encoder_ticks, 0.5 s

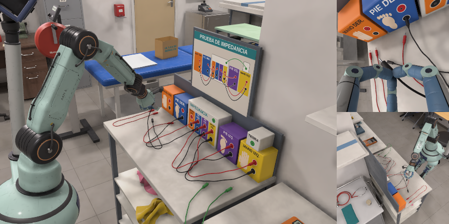R joints -21 19 112 68 5 89, 538 249 994, 55 35 -76, -52 -57 -64, 2, tips 0 -9 130, 9 3 133, -9 3 133. Torso joints 258. Camera -59 -963 1677, 44 77 -47, 87 -49 1
1805,2260,3318,2826,2107,3066,2,0,-9,130,9,3,133,-9,3,133,258

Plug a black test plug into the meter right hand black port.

1797,2254,3337,2739,1992,3231,0,0,-9,130,3,2,129,-2,1,129,258
